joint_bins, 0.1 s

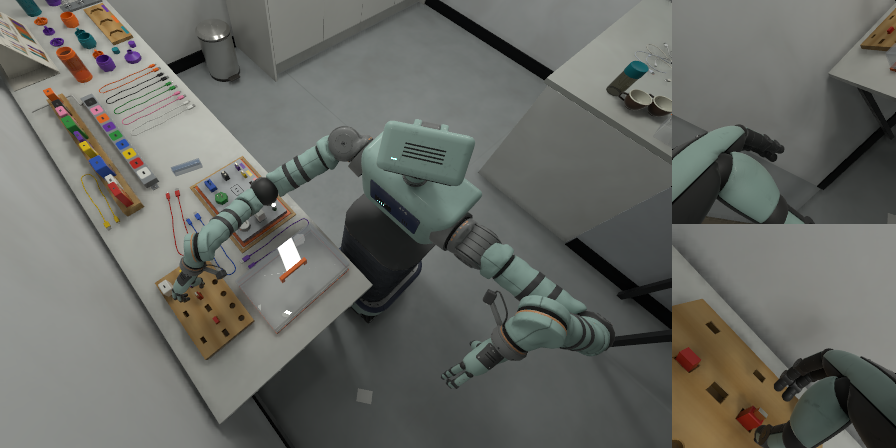R joints 67 34 -16 70 60 -97 53, 711 -242 83, -1 0 -100, 100 -4 -1, 36, tips 13 15 104, 20 64 105, 5 63 105. L joints -13 93 73 128 140 -118 79, 352 372 305, 0 0 -100, -100 0 0, 81, tips 13 10 103, 18 -89 104, 3 -90 105. Torso joints 166. Base. Camera 596 174 1019, -34 -28 -90, -72 69 6

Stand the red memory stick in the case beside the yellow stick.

129 128 128 127 128 127 128 115 128 128 128 128 128 128 128 128 128 128 128 128 128 128 128 128 255 128 128 128 128 128 128 128 128 128 128 128 128 128
